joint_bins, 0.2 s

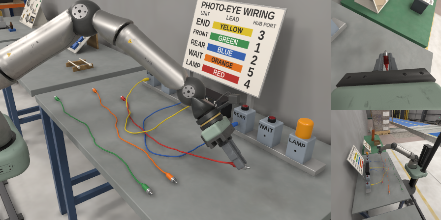R joints 16 56 -42 81 15 15 11, 541 -556 100, 18 -69 -70, -85 -47 24, 14. Torso joints 530. Base. Camera -7 -968 573, 54 72 -44, 80 -60 0

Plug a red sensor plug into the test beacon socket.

139 127 145 119 117 121 105 0 128 128 128 128
